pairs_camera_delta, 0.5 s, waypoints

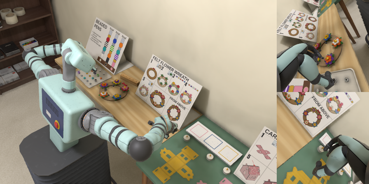R 175 230 1459, 1 74 67, 70 -48 53, 21, tips 13 16 91, 14 63 91, 5 37 62. L -325 -132 1852, 1 74 67, -91 -26 31, 29, tips 13 -11 91, 13 -68 92, 5 -37 63. Base. Camera 1253, 0 -75 -66

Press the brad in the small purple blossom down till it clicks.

R: position x=+0 y=+0 z=+0 rotation rx=-0.1 ry=+0.0 rz=+0.0 grip=-1 thumb thumb_x=+0 thumb_y=+0 thumb_z=+0 index index_x=+0 index_y=+0 index_z=+0 middle middle_x=+0 middle_y=+0 middle_z=+0 | L: position x=-2 y=-1 z=+0 rotation rx=+0.0 ry=-0.1 rz=+0.7 grip=+1 thumb thumb_x=-1 thumb_y=+0 thumb_z=+0 index index_x=+0 index_y=+0 index_z=+0 middle middle_x=+0 middle_y=+0 middle_z=+0 | base forward=+0 left=+0 turn_left=+0.0
